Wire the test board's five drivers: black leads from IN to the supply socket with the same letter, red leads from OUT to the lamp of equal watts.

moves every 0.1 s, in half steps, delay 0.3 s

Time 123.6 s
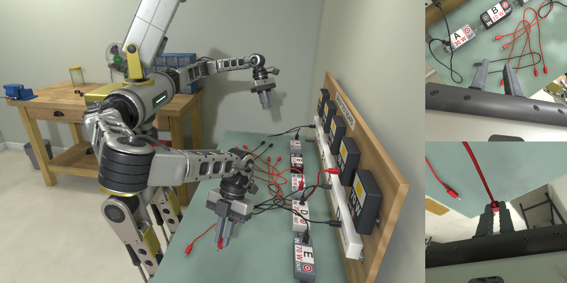C526 R507632372480594471582500443012e465558347 L564600536522590462414500449027e488563588

R561474492528510477500
R563478489528510477500
R565486489528510475500e492502497
R567494491527510473500
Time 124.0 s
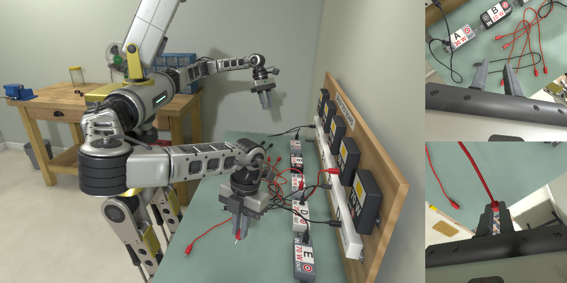C526 R519624371495600494577500437012e458556344 L564600536522590462414500449027e488563588

R567500491525510473500
R565508489526512475500
R565514489525512473500
R563520491525510471500
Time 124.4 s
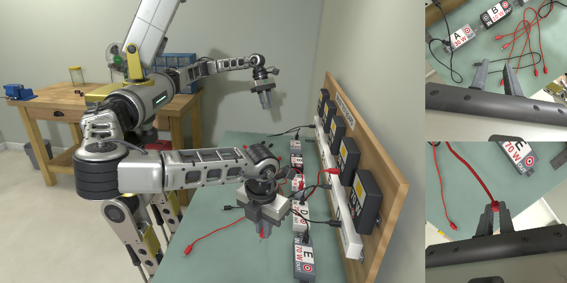C526 R534621368514598515572500431012e456558343 L564600537522590462414500449027e488563588

R561528492525510471500
R557534492525510471500
R552542493523510471500
R544546494521510474500
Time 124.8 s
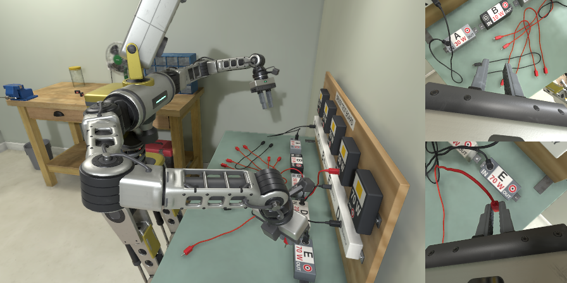C526 R548625366535588531567500425012e457564343 L564600536522590462414500449027e488563588

R534546495518508478500
R522540496512506483500e505532508
R510524499e503518506
Re500506502
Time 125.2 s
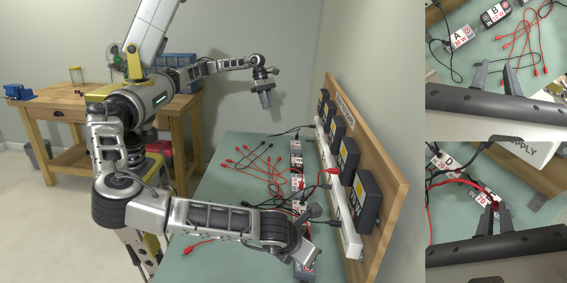C526 R558634364554573542561500421012e459574345 L564600536522590462414500449027e488563588

R500502500500500500500
R500500500
hold
hold
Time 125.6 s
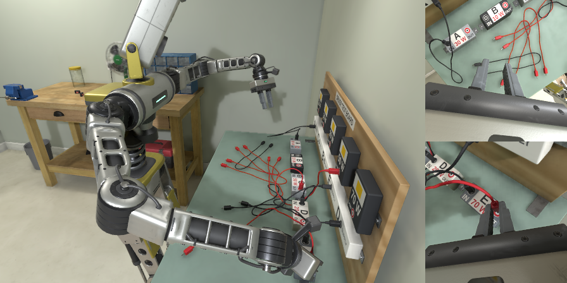C526 R561638364559568543559500419012e459579346 L564600536522590462414500449027e488563588

R498506502
R498512504
R500514502
R500512500
R500510500
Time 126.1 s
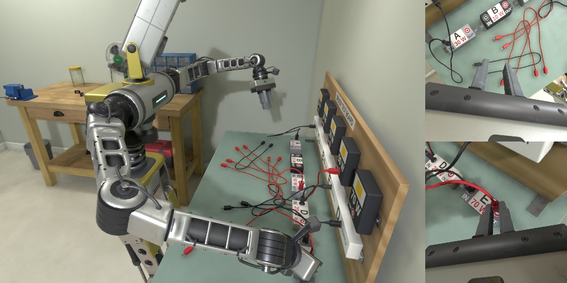C526 R560639364559568543559500419012e459579346 L564600536522590462414500449027e488563588

R500510500
R500520500
R500530500
R500530500
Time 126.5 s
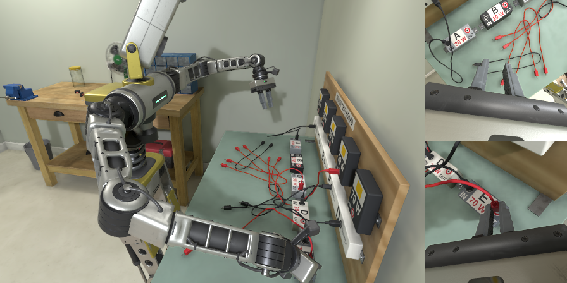C526 R560641364559568543559500419012e460580346 L564600536522590462414500449027e488563588

R500530500
R500536500
R500544500496500504500
hold
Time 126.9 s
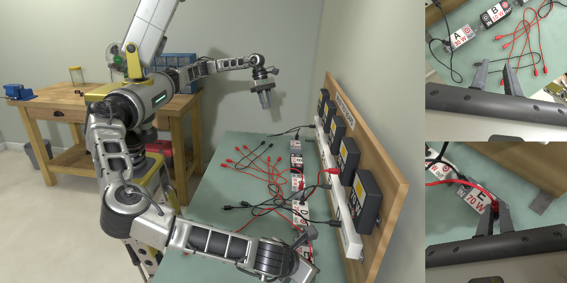C526 R560644364560567544559500419012e460583347 L564600537523590462414500449027e488563588

R500542500
R500522500
R500502500
R500496502e504482496
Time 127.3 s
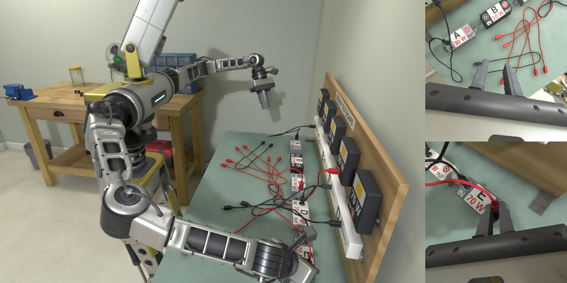C526 R560644364561566544559500419012e460584348 L564600537523590462414500449027e488563588

hold
hold
R500496500
R500496500500500500504
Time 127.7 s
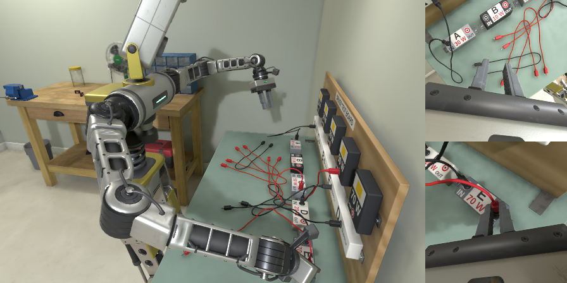C526 R560644364559568543559500419012e460582347 L564600536522590462414500449027e488563588

R500500500
R500504500500500500512
R500506500
R496502498
R479476488
